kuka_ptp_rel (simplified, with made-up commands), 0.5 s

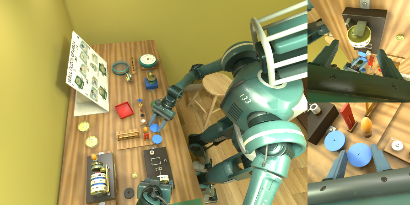R joints 30 30 -50 117 -141 62 7, 445 -5 28, 44 59 -68, 80 -60 -1, 49. L joints 44 60 -32 93 -74 103 116, 420 299 122, -19 -56 -81, 98 -10 -16, 80. Torso joints 394. Base. Camera 450 525 912, 1 -62 -79, -100 -4 2

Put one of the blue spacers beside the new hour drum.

R: GRIP(44.1)
L: PTP_REL {A1 3.40, A2 1.82, A3 0.62, A4 13.83, A5 -13.18, A6 -3.52, A7 -25.33}
